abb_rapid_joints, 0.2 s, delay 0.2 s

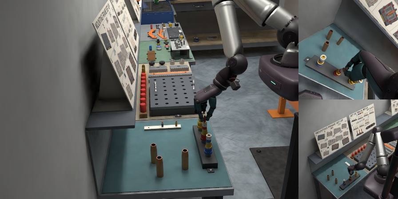R joints 40 59 47 141 33 -56 -50, 389 38 137, 0 0 -100, 100 -7 0, 0, tips 15 37 124, 16 56 126, 6 45 70, -10 41 63, -22 40 56. Torso joints 879. Base. Camera 650 1075 753, -5 -89 -45, -100 8 -6
MoveAbsJ [40.3,58.7,47.5,141.3,32.5,-56.0,-50.0], vmax, fine, tool0;
g_MoveTo 0.0;
Set_thumb [14.7,37.0,124.1];
Set_index [16.4,55.7,126.5];
Set_middle [6.1,44.8,69.9];
Set_ring [-9.6,41.0,62.6];
Set_little [-21.7,40.5,55.5];
Set_torso [878.5];
Set_base [0.0,0.0,0.0];

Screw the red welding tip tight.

MoveAbsJ [40.3,58.7,47.5,141.2,32.6,-56.0,-50.0], vmax, fine, tool0;
g_MoveTo 5.5;
Set_thumb [10.2,33.2,124.3];
Set_index [21.4,59.3,126.0];
Set_middle [6.1,44.7,69.1];
Set_ring [-9.7,41.0,62.7];
Set_little [-21.3,40.5,55.1];
Set_base [0.0,-0.1,0.0];
